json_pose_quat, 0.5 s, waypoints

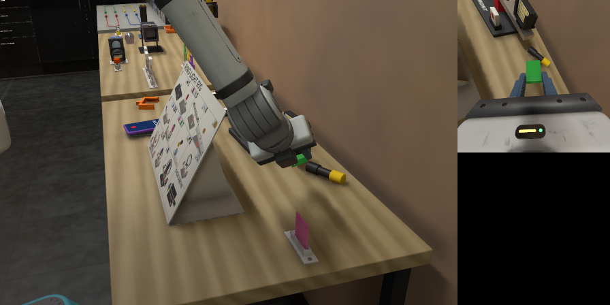R 652 -345 822, 67 34 -66, 71 -56 43, 32. Base. Camera 150 -961 1220, 44 78 -44, 87 -50 -2
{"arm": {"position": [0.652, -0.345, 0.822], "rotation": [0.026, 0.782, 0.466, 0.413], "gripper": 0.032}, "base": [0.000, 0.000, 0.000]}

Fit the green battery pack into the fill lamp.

{"arm": {"position": [0.667, -0.329, 0.852], "rotation": [0.064, 0.689, 0.626, 0.359], "gripper": 0.000}}
